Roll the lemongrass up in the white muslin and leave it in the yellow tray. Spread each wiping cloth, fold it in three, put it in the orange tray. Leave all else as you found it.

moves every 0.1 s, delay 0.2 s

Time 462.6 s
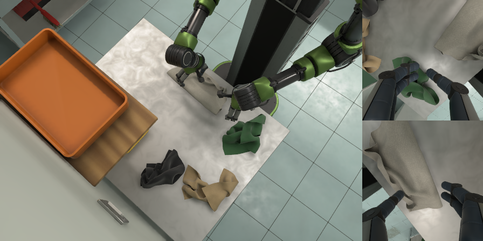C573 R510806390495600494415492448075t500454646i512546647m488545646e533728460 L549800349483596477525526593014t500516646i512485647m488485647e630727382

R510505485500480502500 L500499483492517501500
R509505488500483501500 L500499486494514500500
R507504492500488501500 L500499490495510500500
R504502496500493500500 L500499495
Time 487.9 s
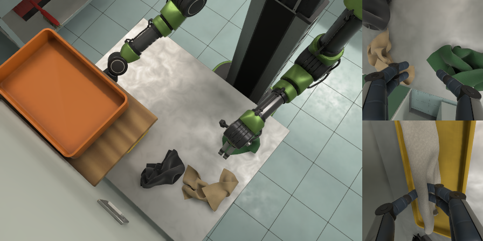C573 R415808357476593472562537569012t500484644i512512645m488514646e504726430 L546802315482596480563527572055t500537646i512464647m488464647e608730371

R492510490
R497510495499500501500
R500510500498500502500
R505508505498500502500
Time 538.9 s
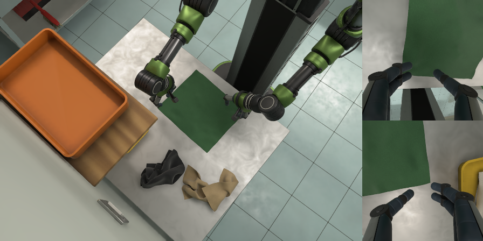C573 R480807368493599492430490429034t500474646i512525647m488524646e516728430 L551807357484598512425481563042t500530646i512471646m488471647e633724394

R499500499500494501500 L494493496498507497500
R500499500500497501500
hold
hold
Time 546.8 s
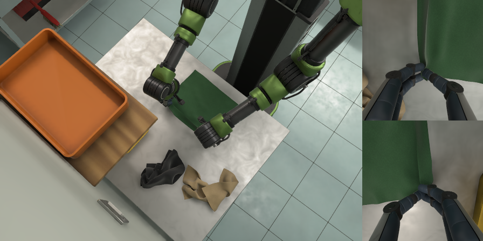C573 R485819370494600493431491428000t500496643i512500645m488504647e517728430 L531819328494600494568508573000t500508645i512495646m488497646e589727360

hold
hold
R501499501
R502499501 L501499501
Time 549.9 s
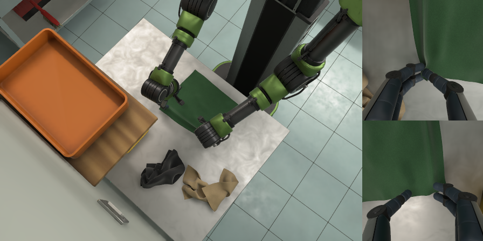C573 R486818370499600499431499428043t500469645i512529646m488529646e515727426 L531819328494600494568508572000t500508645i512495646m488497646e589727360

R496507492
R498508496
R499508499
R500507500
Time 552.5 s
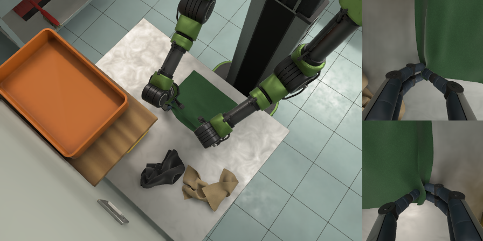C573 R487822369499600499431499428008t500487646i512511647m488512647e514726423 L531819328494600494568508572000t500508645i512495646m488497646e589727360

R501502502t500501499i500494500m500493499
Ri500494500m500498499
Rt500504498i500498499m500497498
Rt500515494i500492496m500491496
Rt500524489i500486493m500484493
Rt500529484i500481490m500478489
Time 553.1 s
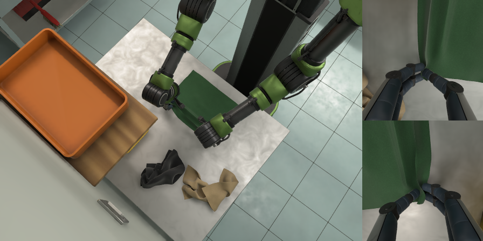C573 R487822369499600499431498428005t500487646i512508647m488510647e514726424 L531819328494600494568508572000t500508645i512495646m488497646e589727360

Rm500480490
hold
Rt500525486
hold
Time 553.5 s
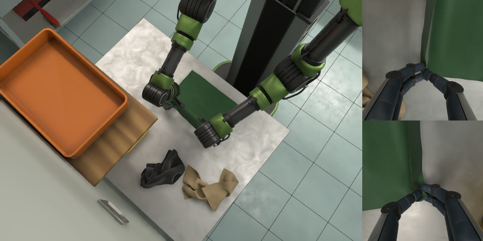C573 R487822369499600499431498428000t500491645i512506645m488507646e514726424 L531819328494600494568508572000t500508645i512495646m488497646e589727360

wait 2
R501499502499500501500 L502497502498500501500
R501497502497499503500 L502495503497499503500
R502494503495499505500 L504492506495499505500
R503491504493498506500 L506491508493498506500
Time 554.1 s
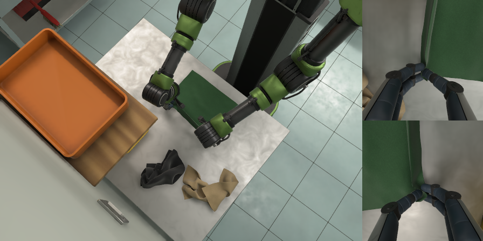C573 R487822369498600498431498428000t500492645i512506645m488506645e515727425 L531819328494600493568509572000t500508645i512495646m488497646e591727361

R504488504492498507500 L508490509491498507500
R504488505491498508500 L509491509490498508500
R505489505491499508500 L509493509490499509500
R505490506490499508500 L510495510490499510500
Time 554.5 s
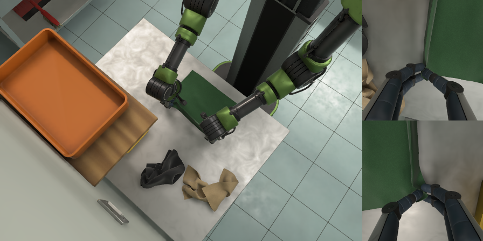C573 R488819370491599490433487427000t500492645i512506645m488505645e520729434 L532816330487598485566520573000t500508645i512495646m488497646e601729367

R505491507490499509500 L510497511489499510500
R507493509490499509500 L511499512489500510500
R508496510489499510500 L511501512489500510500
R509499510487499511500 L511502512489500510500
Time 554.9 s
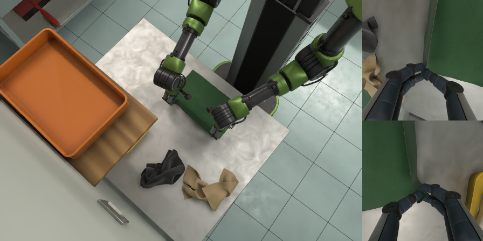C573 R489816372482596479436472428000t500493644i512505645m488505645e526730445 L535814333476593473561536570000t500508645i512495646m488497646e613730374

R509502510486500512500 L511502512489500509500
R509503511486500512500t500522487 L511503512490500509500
R508504510487500511500 L510505511491500508500
R508505509488500510500 L509507510492500507500
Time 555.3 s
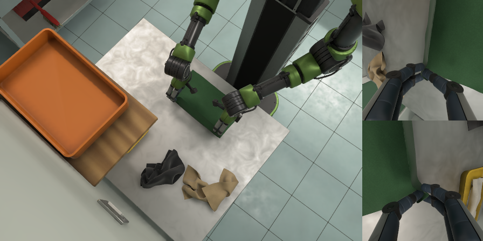C573 R492816374469589465441454434000t500493644i512505645m488505645e532729458 L539815337466586461556552564000t500508645i512495646m488497646e624728378

R506507508490500509500 L508509509493500506500
R505509507491500507500 L507509508493500506500
R504508506493500506500 L506508506495500505500
R503506504495499504500 L505506505496501504500
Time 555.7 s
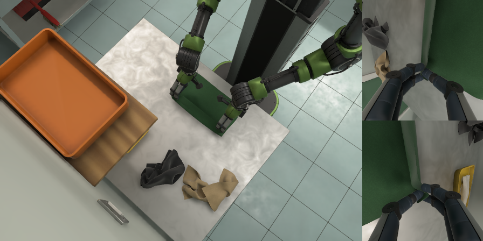C573 R494817377459579454448439441000t500493644i512505645m488505645e534727467 L541817340459578453552562559000t500507645i512495646m488497646e631727378

R502503502
hold
L501500501500500500500
hold
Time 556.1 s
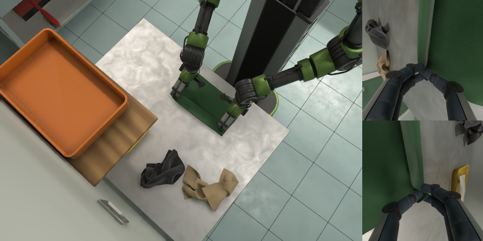C573 R495819378456574450451433444000t500493644i512505645m488505645e534726469 L543819341456574450549567556000t500507645i512495646m488497646e633726378

hold
L500500500
hold
hold
R500500500
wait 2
R499499500t500519489i500486493m500487493 L500499500t500480489i500515492m500514492
R499498500t500503496i500501498m500501498 L500498499t500496496i500500497m500499497
R499497499t500484500i500517501m500518501 Lt500515500i500482500m500483500
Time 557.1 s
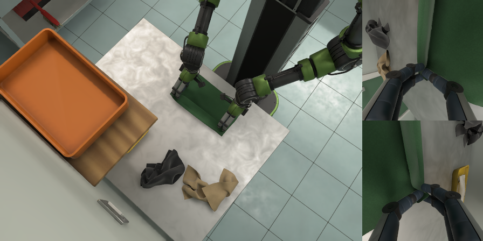C573 R495819378456574449451433444000t500493644i512505645m488505645e534726469 L543819341456575450549567556000t500508645i512495646m488497646e633726378

Rt500477502i500522502m500522502 L500497499t500523501i500480500m500477501
R499497499t500477502i500523502m500523502 L499497499t500523502i500477501m500476501
Rt500488501i500512501m500512501 L499497499t500512501i500487501m500486501
R499497499m500505500 L499497499i500494500m500494500
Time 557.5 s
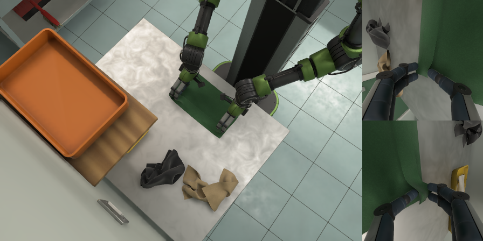C573 R494819378456574449451433444034t500474645i512525647m488525646e534726469 L542818341456575450549567556033t500526645i512477646m488477646e633726378

L499498499i500499500
R499497499i500499500 L499498499
R499497499 L499497499
R499497499
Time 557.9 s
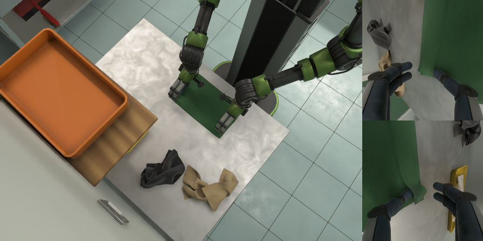C573 R494818377456574449451433444043t500470645i512529647m488529647e534726469 L542817340456575450549567556042t500530645i512471646m488471646e633726378

R499497499 L499497500
L499497500
R499497499 L499497499
R499497499 L499497499
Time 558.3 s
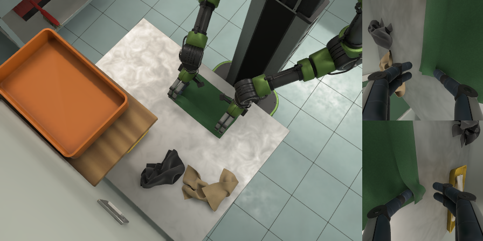C573 R494817377456574449451433444043t500470645i512529647m488529647e534726469 L542817340456575450549567556042t500530645i512471646m488471646e633726378

R499497499
L500498499
hold
L500499500
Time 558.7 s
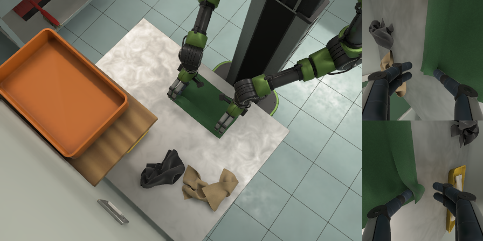C573 R493816377456574449451433444043t500470645i512529647m488529647e534726469 L541816340456575450549567556042t500530645i512471646m488471646e633726379

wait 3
R503498503503501498500t500499500i500502500m500501500 L502499504503500498500t500501500i500499500m500499500
R507496506506501495500 L504497508506500495500
R511494509510500491500 L506495512510500491500
R513494512513500488500 L508494515513500488500
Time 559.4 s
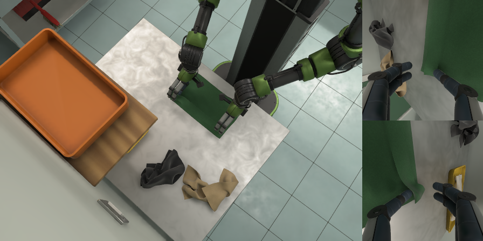C573 R494816377457576451450435443043t500469645i512529647m488530647e534726468 L541816340457576451550565557043t500531645i512471646m488470646e632727379

R514495513515500487500 L507495516515500487500
R515497513516500486500 L506497516516500486500
R516499513517500486500 L505500515517500486500
R516501513517500486500 L505501514517500486500
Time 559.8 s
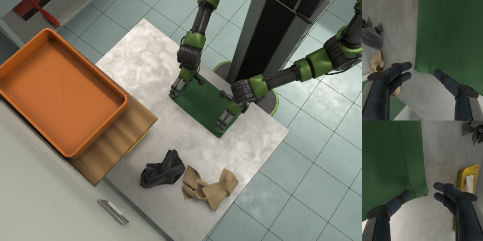C573 R498814381468587463442451435045t500469645i512530647m488530647e534727465 L544814346468587464558548566044t500531645i512470646m488470646e628728378

R515503513517500486500 L504502513517500486500
R513504511516500486500 L503504512516500486500
R509505508515500487500 L501505508515500487500
R505506504513500489500 L500506505513500488500
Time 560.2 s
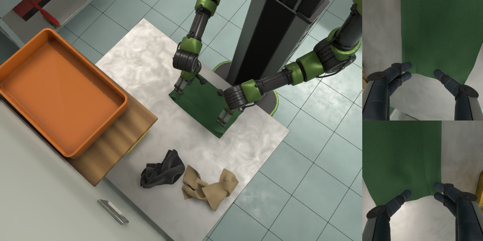C573 R504815386484597482436476427045t500469645i512531647m488530647e531729458 L546815351484597482564524573044t500531645i512470646m488470646e619729376

R502509502510500492500 L500509502509500492500
R501511500506500495500 L501511501505500495500
R501512501503500497500 L501513500503500497500
R501512501502500498500 L501512501502500498500
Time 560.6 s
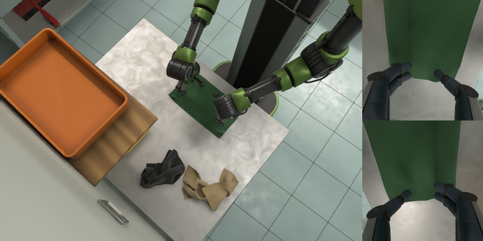C573 R506818388496600496434495425045t500469645i512531647m488530647e528730450 L546818353496600496566506575044t500531645i512470646m488470646e611730373

R501510501 L500510501
R501508500501500499500 L501507501501500499500
L501504500
hold
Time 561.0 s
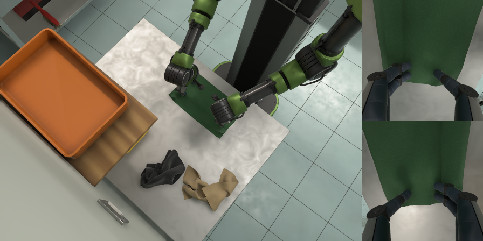C573 R506822388499600498434498425045t500469645i512531647m488530647e527730447 L546822353499600498566502575044t500531645i512470646m488470646e607730371

hold
hold
Rt500504500i500494499m500495500 Lt500495500i500505500m500504500
Ri500494500
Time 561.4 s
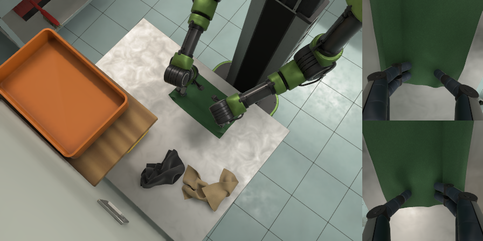C573 R506822388499600499434499425045t500469645i512531647m488530647e527730446 L547822353499600499566501575044t500532645i512470646m488470646e607730371

Rt500504500m500495500 Lt500495500m500504500
Rt500504500i500495500m500495500 Lt500495500i500504500m500504500
Rt500504500i500495500m500495500 Lt500495500i500504500m500504500
Rt500504500i500495500m500495500 Lt500495500i500504500m500504500
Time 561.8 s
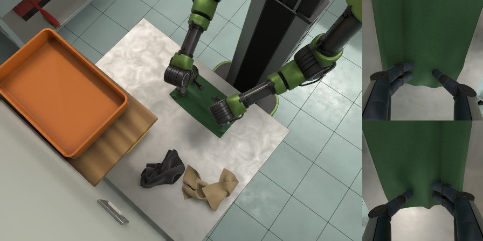C573 R506822388500600499434499425035t500473645i512525647m488525646e527730446 L547822353499600499566501575035t500527645i512475646m488474646e607730371

Rt500504500i500495500m500495500 Lt500495500i500504500m500504500
Rt500504500i500495500m500495500 Lt500495500i500504500m500504500
Rt500504501i500495500m500496500 Lt500495500i500504500m500504500
R500501501t500503501i500495500m500496500 Lt500495500i500504500m500504500
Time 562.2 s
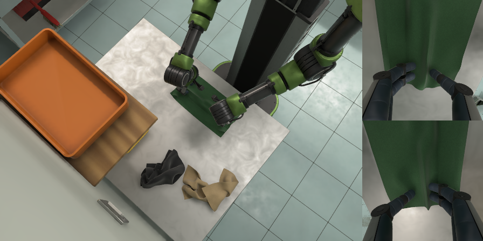C573 R506822388499600499434499425024t500478645i512519647m488519646e527730446 L547822353499600499566501575025t500521645i512479646m488479646e607730371

Rt500504500i500495500m500496500 Lt500495500i500504500m500504500
Rt500504500i500495500m500496500 Lt500495500i500504500m500504500
Rt500504500i500495500m500496500 Lt500495500i500504500m500504500
Rt500504500i500495500m500496500 Lt500495500i500504500m500504500
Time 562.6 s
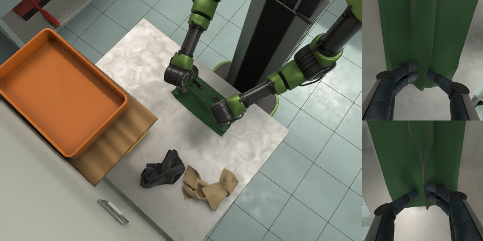C573 R506822388500600499434499425014t500483645i512513647m488514646e527730446 L547822353499600499566501575015t500516645i512484646m488484646e607730371

Rt500504500i500495500m500496500 Lt500495500i500504500m500504500
Rt500504500i500495500m500496500 Lt500495500i500504500m500504500
Rt500504500i500495500m500496500 Lt500495500i500504500m500504500
Rt500504500i500494499m500495500 Lt500495500i500505500m500504500
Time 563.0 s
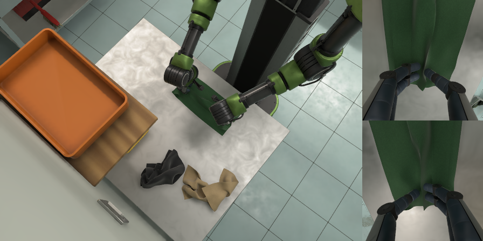C573 R506822388499600499434499425006t500486645i512509647m488510646e527730446 L547822353499600499566501575005t500510646i512488646m488488646e607730371

Rt500505500i500494500m500495500 Lt500495500i500505500m500505500
Rt500505500i500495500m500495500 Lt500494500i500505500m500505500
Rt500505500i500495500m500495500 Lt500493500i500506500m500506500
Rt500502499i500498499m500497500 Lt500498499i500507499m500506499
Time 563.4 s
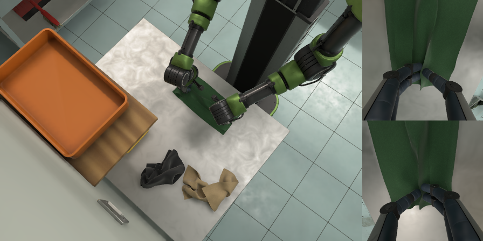C573 R506822388499600499434499425000t500489646i512505647m488505647e527730446 L547822353499600499566501575000t500507647i512491647m488491647e607730371

Rt500512494i500490495m500492496 Li500503499m500507499
Rt500521489i500482491m500485492 Lm500508499
Rt500527484i500477488m500480489 Lt500495498i500504498m500503498
Lt500485493i500511495m500509495
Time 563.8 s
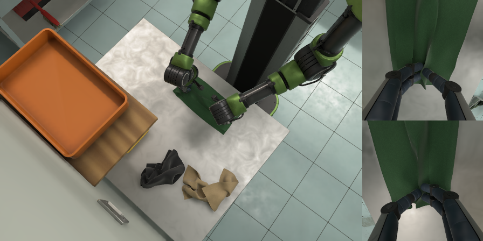C573 R506822388499600499434499425000t500490646i512505647m488503646e527730446 L546822353499600499566502575000t500508647i512493648m488494648e607730371

Rt500525486 Lt500477488i500517492m500516492
L501502501t500472483i500522489m500521489
hold
hold
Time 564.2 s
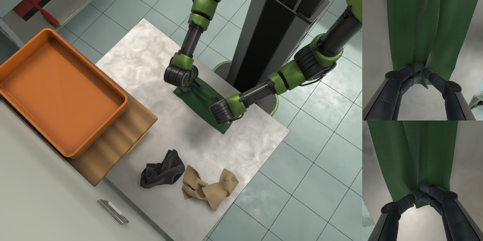C573 R506822388499600499434499425000t500491645i512502646m488502646e527730446 L546822353499600499566502575000t500506646i512494647m488494647e607730371

hold
Li500521489
hold
hold
hold
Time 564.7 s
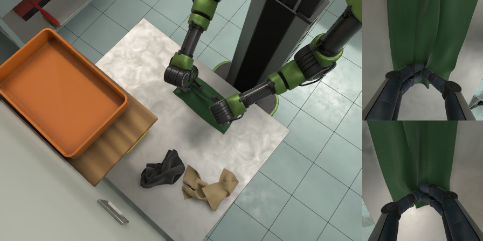C573 R506822388499600499434499425000t500491645i512502646m488502646e527730446 L546822353499600499566501575000t500506646i512494647m488494647e607730371

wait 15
R500498501499500501500 L501499500499500501500
R500495500498500502500 L500495500
R499490499497500503500 L500490499497500502500
R499486499497500503500 L499486499496500503500
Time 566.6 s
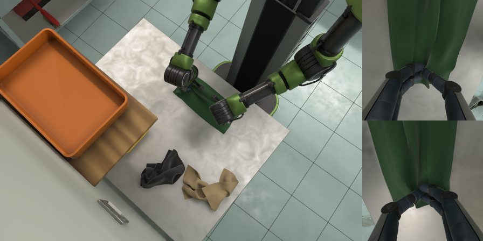C573 R506822388499600498434497425000t500491645i512502647m488502646e527730447 L546822353498600498566502575000t500506646i512494647m488494647e608730372

R499484499496500504500 L500484499495500504500
R499484499496500504500 L500484499496500504500
R500488500 L500489499497500503500
R500494500498500501500
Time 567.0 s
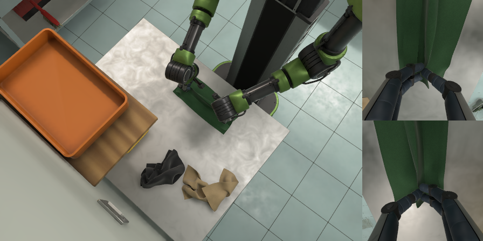C573 R505817387494600494434492425000t500491645i512502647m488502646e529729451 L546817352494600494566508575000t500506646i512495647m488494647e612730373

R500498500
hold
hold
hold
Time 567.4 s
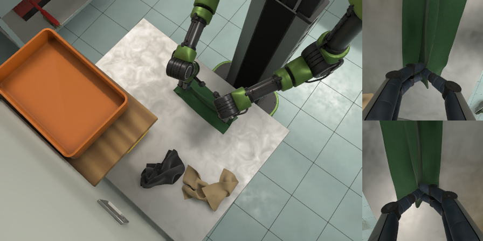C573 R505815387493599492434490425000t500491645i512502647m488502646e530729453 L546815352493599492566510575000t500506646i512495647m488494647e613730374

hold
R498495498499500501500 L498494498499500501500
R495489494497500503500 L495488494497500502500
R490480489495500505500m500482490 L491480489495500504500
R487474486493500506500 L488475485493500506500
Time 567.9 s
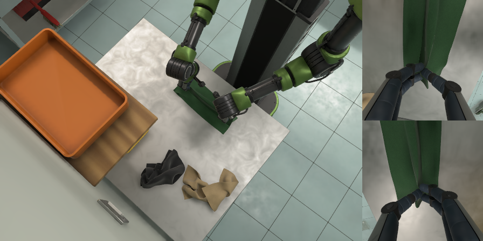C573 R504814386492599491434488426000t500491645i512502647m488502646e530729453 L545814351492599491566512575000t500506646i512495647m488494647e613730374

R485471483492500507500 L486472482492500507500
R484470481492500507500 L485471481492500507500
R483471480493500506500 L483471480492500506500
R482472479493500506500 L482471479493500506500
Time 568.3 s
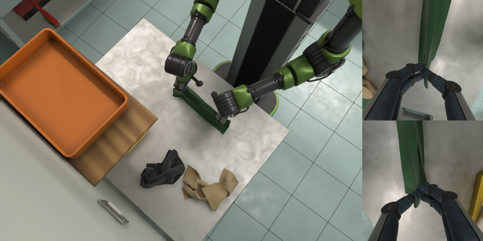C573 R499805380485597483436477427000t500491645i512502646m488502646e530729454 L540805345485597483564523573000t500506646i512495647m488494647e615729375

R482473479494500505500 L481472479494500505500
R482473479495500505500 L482473478495500505500
R481474478495500505500 L482474478495500504500
R480474477495500505500 L481474478495500504500
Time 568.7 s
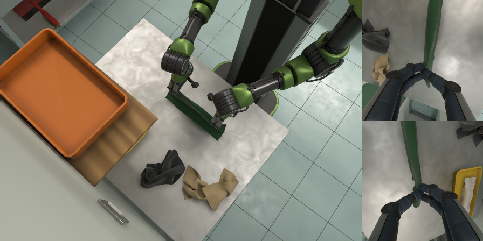C573 R492795372479595476437468429000t500491645i512502646m488502646e529729452 L533795337478595476563532571000t500506646i512495647m488495647e612730374

R480475477495500504500 L480475477495500504500
R481476478496500504500 L481477477495500504500
R484481482497500503500 L484481481496500503500
R488487486497500502500 L489487487497500502500
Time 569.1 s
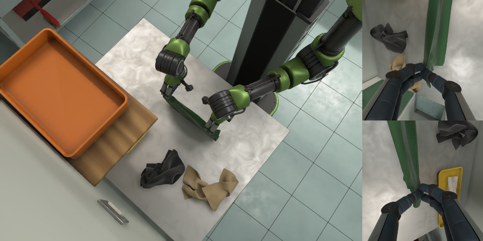C573 R485787364474592470439461431000t500491645i512502646m488502646e527730446 L526786329474592471561539569000t500506646i512495647m488495647e607730371

R494493493 L494492493
R498496497499500501500
R500498500
hold
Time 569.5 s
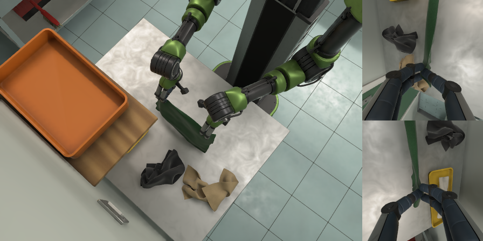C573 R482783360473591468440458432000t500491645i512502646m488502646e525730443 L523783325472591469560542568000t500506646i512495647m488495647e605730370

hold
hold
hold
hold
